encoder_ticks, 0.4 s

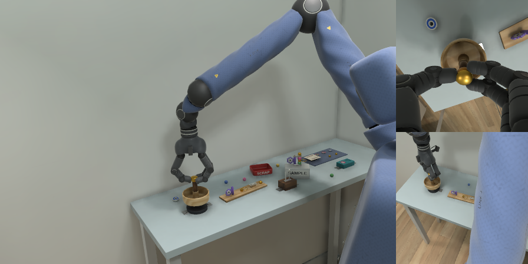R joints 146 6 -138 106 -38 44 -37, 710 21 964, 0 0 -100, -73 -69 0, 12, tips 0 -17 158, 15 16 159, -15 17 159. Torso joints 458. Camera -82 794 1505, 66 -68 -30, -73 -67 -8
3710,2120,475,3253,1619,2546,1624,12,0,-17,158,15,16,159,-15,17,159,458

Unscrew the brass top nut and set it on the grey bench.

3757,2075,402,3269,1744,2557,1137,0,0,4,144,15,0,150,-15,1,151,458
